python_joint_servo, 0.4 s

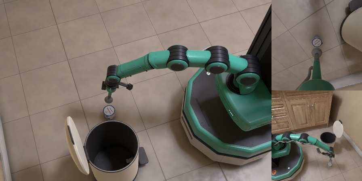R joints 24 67 12 48 0 45 0, 631 -251 198, 14 -7 -99, 41 91 0, 40. Torso joints 128. Camera 779 581 1823, -16 -45 -88, -94 33 0
arm.servo_j([0.412, 1.165, 0.211, 0.831, -0.005, 0.777, 0.008])
arm.gripper.move(0.040)
torso.move(0.128)

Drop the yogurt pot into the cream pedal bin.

arm.servo_j([0.412, 1.166, 0.210, 0.830, -0.005, 0.778, 0.009])
torso.move(0.119)
